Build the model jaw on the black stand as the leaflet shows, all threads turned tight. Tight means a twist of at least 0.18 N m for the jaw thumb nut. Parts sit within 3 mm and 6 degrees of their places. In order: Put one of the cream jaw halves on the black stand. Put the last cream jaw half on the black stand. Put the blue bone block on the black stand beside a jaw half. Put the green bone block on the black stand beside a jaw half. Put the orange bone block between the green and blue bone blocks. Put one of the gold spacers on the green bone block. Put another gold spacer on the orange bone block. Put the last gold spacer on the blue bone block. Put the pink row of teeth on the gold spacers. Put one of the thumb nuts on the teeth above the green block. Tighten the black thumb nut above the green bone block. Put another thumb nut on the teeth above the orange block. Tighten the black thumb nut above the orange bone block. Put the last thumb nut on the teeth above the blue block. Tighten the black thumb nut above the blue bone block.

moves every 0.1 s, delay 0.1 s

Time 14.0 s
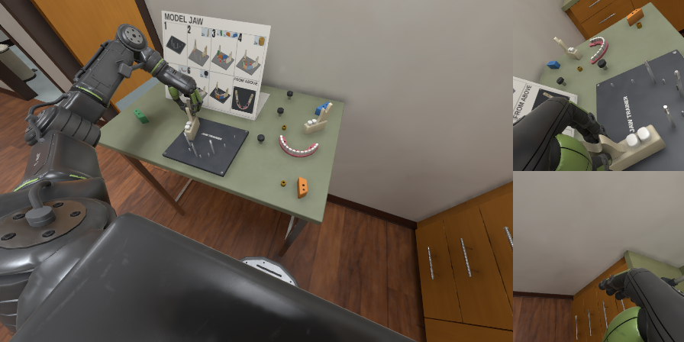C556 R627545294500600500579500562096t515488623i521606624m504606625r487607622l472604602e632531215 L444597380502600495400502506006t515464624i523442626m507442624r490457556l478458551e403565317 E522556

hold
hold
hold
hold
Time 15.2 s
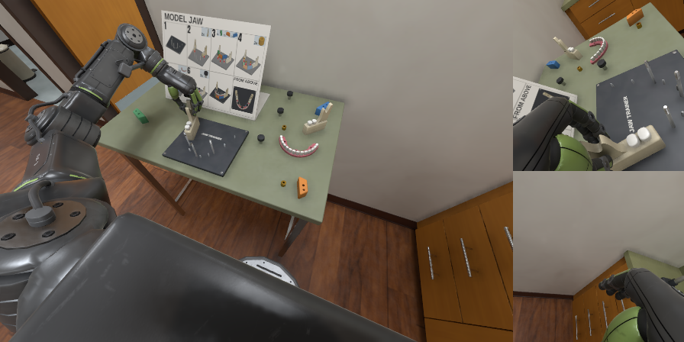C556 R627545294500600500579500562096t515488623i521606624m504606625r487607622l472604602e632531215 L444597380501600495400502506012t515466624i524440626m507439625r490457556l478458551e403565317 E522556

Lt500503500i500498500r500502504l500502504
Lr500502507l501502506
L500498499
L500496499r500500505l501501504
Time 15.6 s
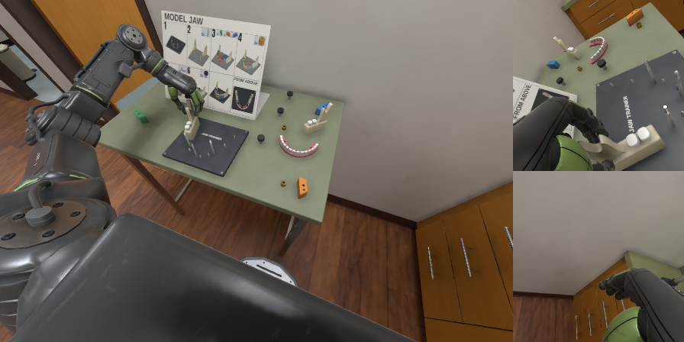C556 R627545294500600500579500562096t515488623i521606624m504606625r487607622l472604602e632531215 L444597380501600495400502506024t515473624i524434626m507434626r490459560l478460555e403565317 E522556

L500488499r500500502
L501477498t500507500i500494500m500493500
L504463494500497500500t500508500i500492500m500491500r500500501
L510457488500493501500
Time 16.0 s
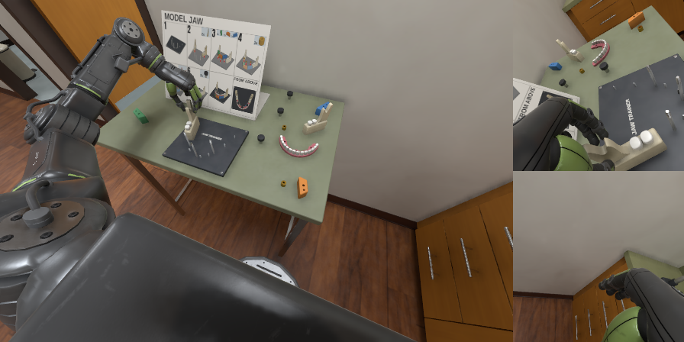C556 R627545294500600500579500562096t515488623i521606624m504606625r487607622l472604602e632531215 L444594380502600495400502506023t515472624i524434626m507434626r490460565l479461559e404564317 E522556

L520469478501484501500t500504500
L530485469501476501500
L540496470500471501500
L552502479500468501500
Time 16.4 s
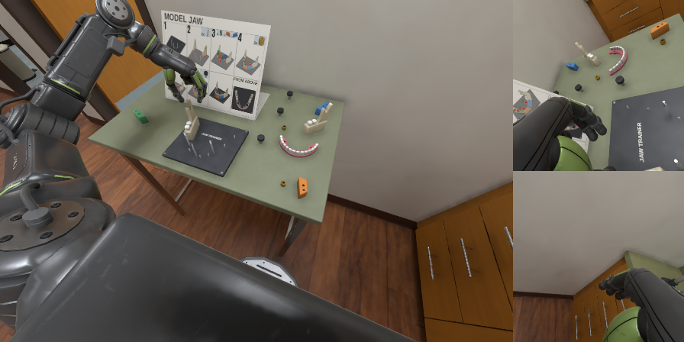C556 R627545294500600500579500562096t515488623i521606624m504606625r487607622l472604602e632531215 L450580373501600496401500489039t515480624i524426626m507426626r490460566l479461559e396560311 E522556

L561506490500466501500
L565506498499465501500e527507525
L566505503500465501500
L567504505501464500500
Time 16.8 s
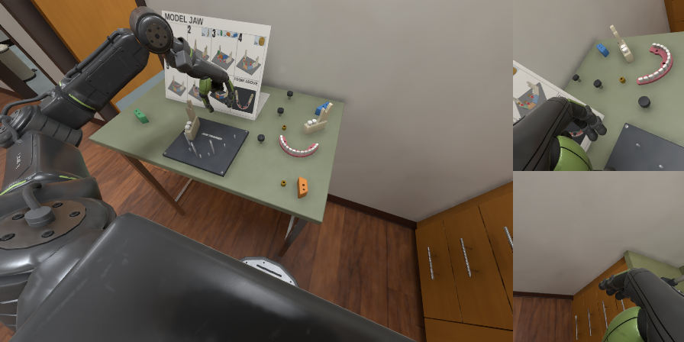C556 R627545294500600500579500562096t515488623i521606624m504606625r487607622l472604602e632531215 L477582367499600497421498439040t515481624i524426626m507425626r490460566l479461559e400562315 E522556

L567505506501464500500
L567505506501464501500
L566505506501464501500
L566506506501464501500
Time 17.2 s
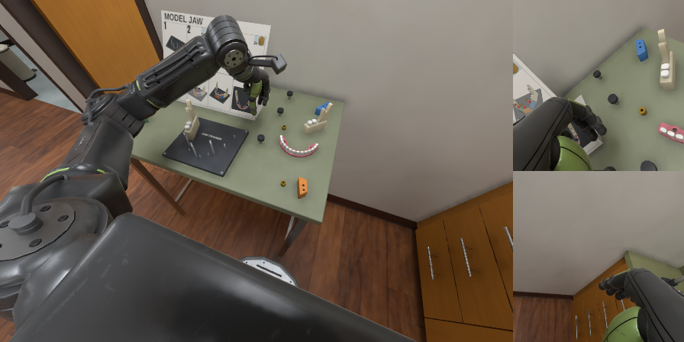C556 R627545294500600500579500562096t515488623i521606624m504606625r487607622l472604602e632531215 L506584370500600498463498407040t515481624i524426626m507425626r490460566l479461559e428565330 E522556

L565506507501465501500
L562506506500466501500e587485497
L556509505500469501500e579474490
L548514505501473501500e571475483
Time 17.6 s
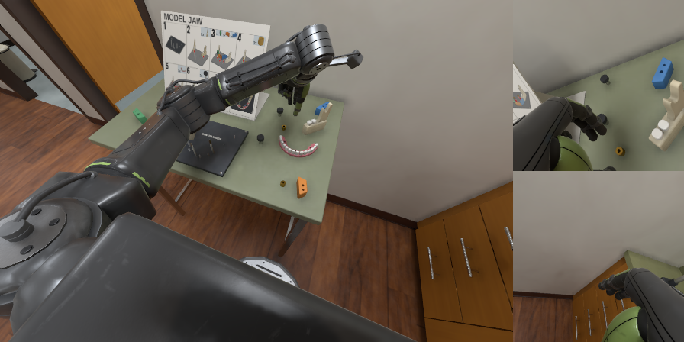C556 R627545294500600500579500562096t515488623i521606624m504606625r487607622l472604602e631531215 L534587373500600499513499401040t515481624i524426626m507425626r490460566l479461559e465562334 E522556

L534517504501479501500e556483480
L518519502500488500500e533491486
L504516501500495499500e512497495
L498509500
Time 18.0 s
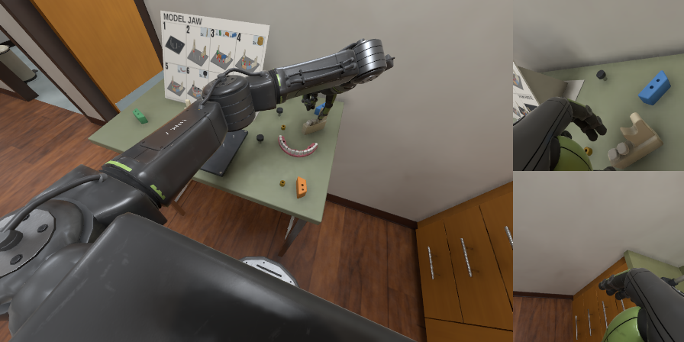C556 R627545294500600500579500562096t515488623i521606624m504606625r487607622l472604602e631531215 L550593375499600501542501409040t515481624i524426626m507425626r490460566l479461559e488554327 E522556

hold
hold
hold
hold
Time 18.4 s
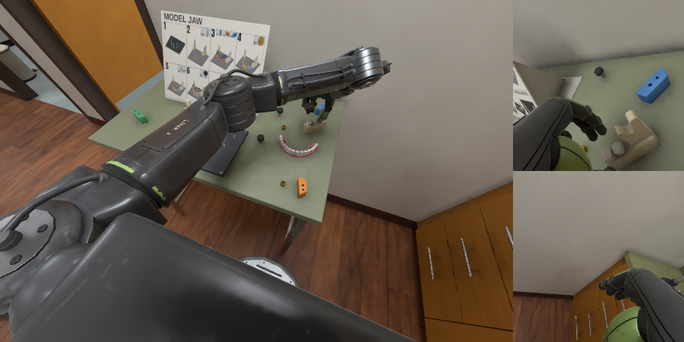C556 R627545294500600500579500562096t515488623i521606624m504606625r487607622l472604602e631531215 L550596375500600501544501410040t515481624i524426626m507425626r490460566l479461559e488554327 E522556

hold
L497500500
L496500500
L497499499
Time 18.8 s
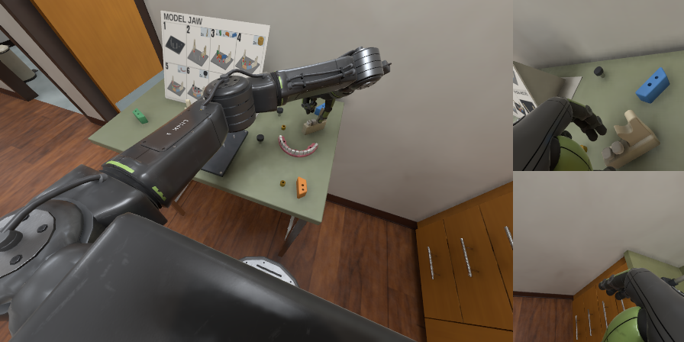C556 R627545294500600500579500562096t515488623i521606624m504606625r487607622l472604602e631531215 L550596375499600501544501410040t515481624i524426626m507425626r490460566l479461559e488555327 E522556

hold
hold
L498506501500501500500t500497500i500503500m500504500
L498515503501502500500t500492499i500504499m499504499r500500499
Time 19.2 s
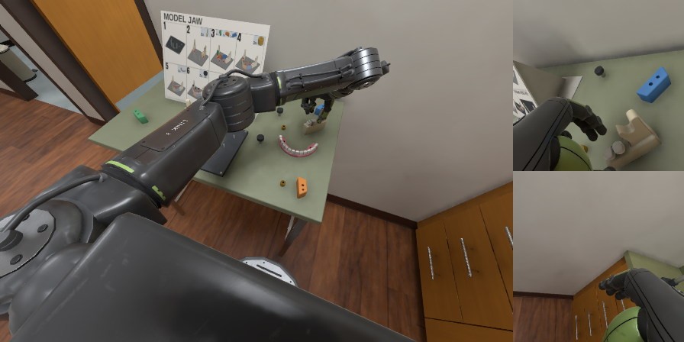C556 R627545294500600500579500562096t515488623i521606624m504606625r487607622l472604602e631531215 L550596375499600501544501410040t515481624i524426626m507425626r490460566l479461559e488555328 E522556

L497521503t500497500i500503500m500503500r501500500
L497522502501501500500t501490498i499505499m500505498r500500499l500499499
L498520501t500502500i500500501m500501500r500500501l500499500
L498516500i500499500m500499500
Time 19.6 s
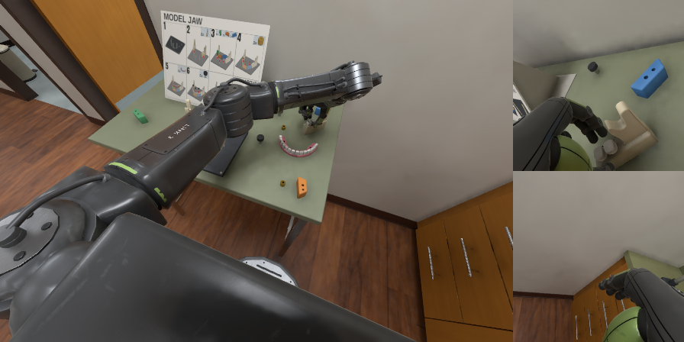C556 R627545294500600500579500562096t515488623i521606624m504606625r487607622l472604602e631531215 L550603376499600501542502409032t515476624i524429625m506429625r490460566l479461559e487559327 E522556

L499508499m500498501
Lt500502501
hold
Lt500496500i500505500m500505500r500500499
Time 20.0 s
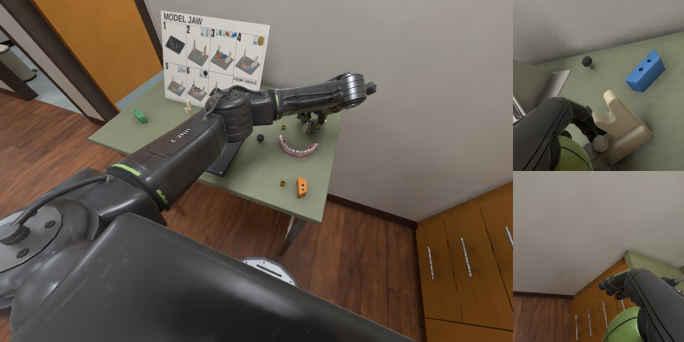C556 R627545294500600500579500562096t515488623i521606624m504606625r487607622l472604602e631531215 L550609376499600502541502409033t515477624i524429625m506429625r490460567l478460559e487562327 E522556

Lt500495500
L498499500t500495500i500505500m500505500
Lt500496500i500505500m500505500
Lt500496500i500505500m500505500
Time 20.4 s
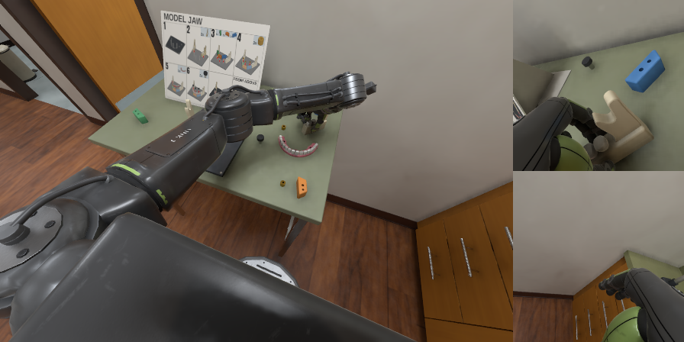C556 R627545294500600500579500562096t515488623i521606624m504606625r487607622l472604602e631531215 L549609377499600502541502409024t515473624i524434625m506434625r490460566l478460559e487562327 E522556

Lt500501500i500505500m500503500
Lt500495499i500502499m500502499
Lt501483495i499506498m499507497r500500498l501500498
Lt503472490i498510496m499511495r500500497
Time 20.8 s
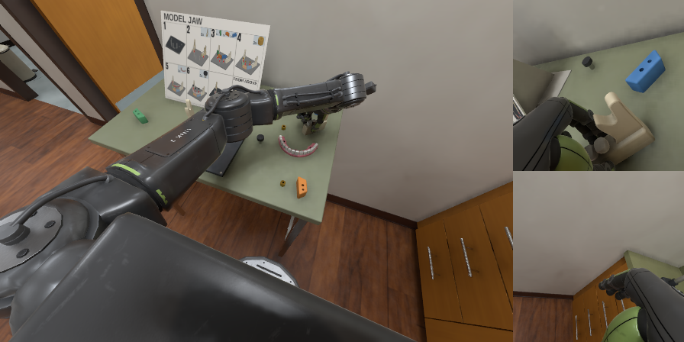C556 R627545294500600500579500562096t515488623i521606624m504606625r487607622l472604602e631531215 L549609377499600502541502409021t515473625i524437625m507437626r490460566l478460559e487562327 E522556

Lt503471489i498512496m499513494l501500497
Li498514496m499514494r500500497
Li498514495r500500497l500500498
Ll500500498
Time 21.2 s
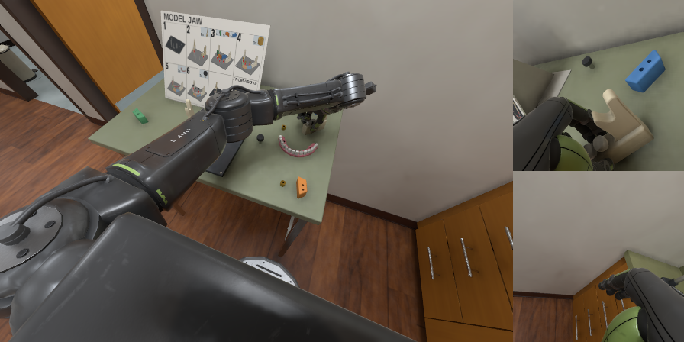C556 R627545294500600500579500562096t515488623i521606624m504606625r487607622l472604602e631531215 L549609377499600502541502409018t515470624i524437625m506437625r490460562l479460556e487562327 E522556

Lr500500497l500500498
hold
L499497499r500499497l500499498
L499488499
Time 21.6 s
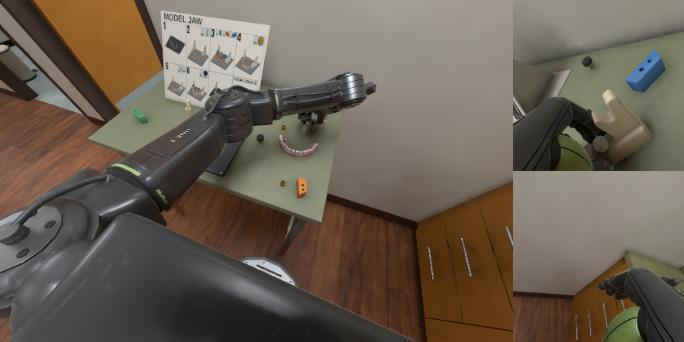C556 R627545294500600500579500562096t515488623i521606624m504606625r487607622l472604602e631531215 L549609377499600502541502409018t515470624i523437625m505437625r490460559l479460554e487562327 E522556

L498477499
L491463497500498500500r500499498l500499498
L480454494500496500500e484479509
L459463489500493500500e463479516
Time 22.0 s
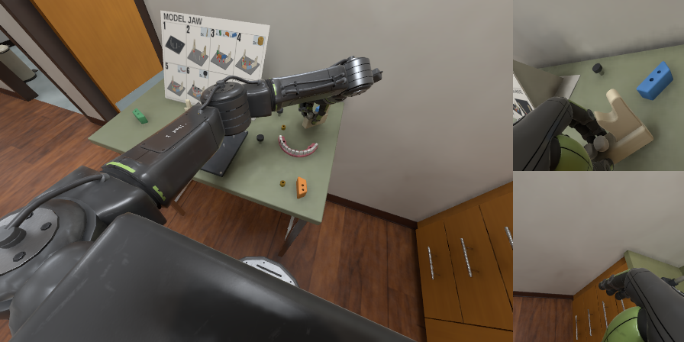C556 R627545294500600500579500562096t515488623i521606624m504606625r487607622l472604602e631531215 L547597376499600502543502410018t515470624i523437625m505437625r490459557l478459552e485558328 E522556

L441481484500490500500r499499499e446477519
Re500502500 L430493482500487500500e439474515
L429497481500486501500e441470508
L429498480499487501500e443468502
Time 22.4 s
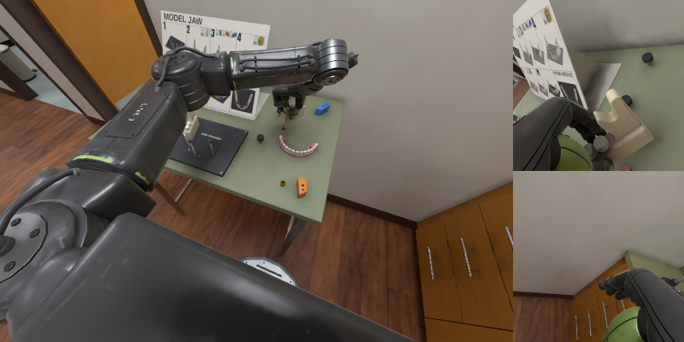C556 R627545294500600500579500562096t515488623i521606624m504606625r487607622l472604602e631531215 L523590369499600503557503418018t515470624i523437625m505437625r490458556l478458551e465548335 E522556

L430499480499487501500e444466496
L430498481500486500500e447464490
L430501481499486501500e449467485
L435502482499488501500e455471482
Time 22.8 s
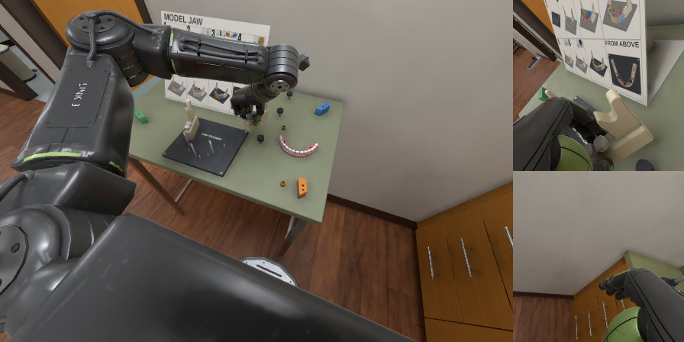C556 R627545294500600500579500562096t515488623i521606624m504606625r487607622l472604602e631531215 L493590361499600503572503430018t515470624i523437625m505437625r490458556l478458551e440534334 E522556

L445505485499490500500e462482483
L465511490500493500500e476495490
L485516495
L496511499
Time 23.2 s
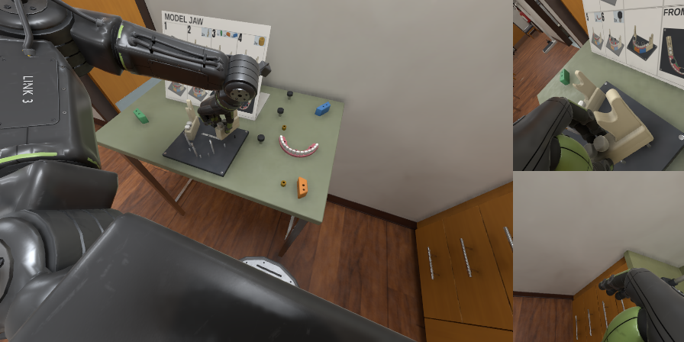C556 R627545294500600500579500562096t515488623i521606624m504606625r487607622l472604602e632531215 L475594356498600503580503439018t515470624i523437625m505437625r490458556l478458551e424526328 E522556

hold
hold
Lt502473490r500499500
hold
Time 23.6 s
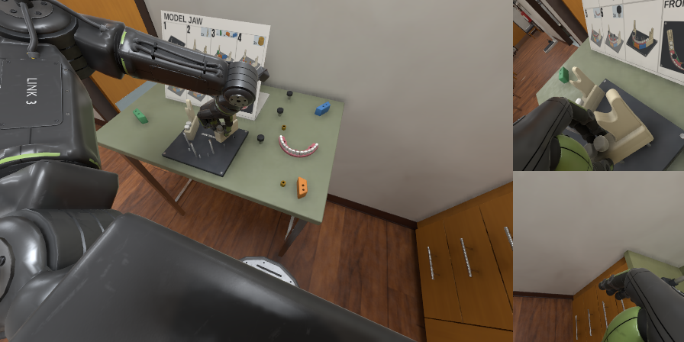C556 R627545294500600500579500562096t515488623i521606624m504606625r487607622l472604602e631531215 L474596356498600503580503440018t515470624i523437625m505437625r490458556l478458551e424527328 E522556

hold
L499500500
L499501500502500498500
L499502500
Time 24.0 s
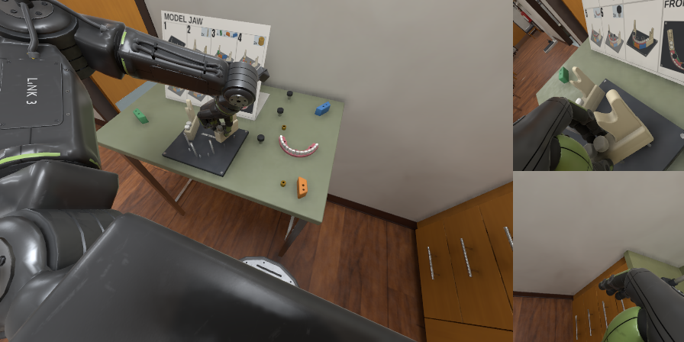C556 R627545294500600500579500562096t515488623i521606624m504606625r487607622l472604602e632531215 L474596356498600503580503439018t515470624i523437625m505437625r490457556l478458551e424527328 E522556

L499503499
L499504500501500499500
L499504500
L499504499
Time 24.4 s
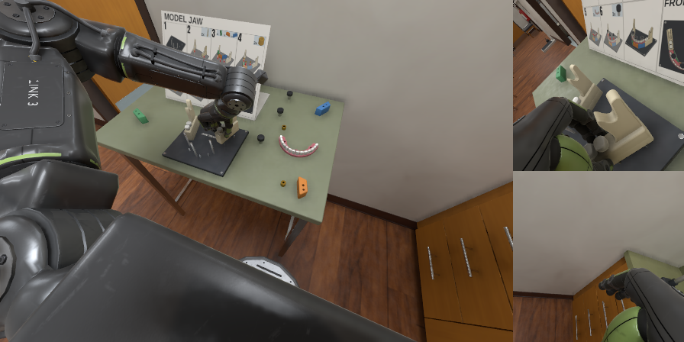C556 R627545294500600500579500562096t515488623i521606624m504606625r487607622l472604602e632531215 L474598356500600505580503440018t515470624i523437625m505437625r490457556l478458551e423528328 E522556

L500504499
L500504499
L499504499
L499504499
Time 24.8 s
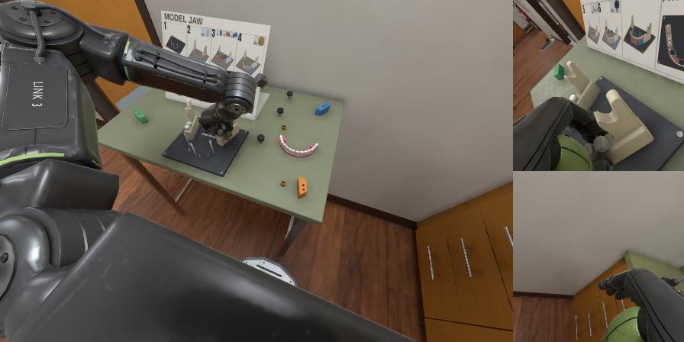C556 R627545294500600500579500562096t515488623i521606624m504606625r487607622l472604602e632531215 L474600356500600505580503440018t515470624i523437625m505437625r490457556l478458551e423530328 E522556

L499504499
L499504500
L499505500
L499505499
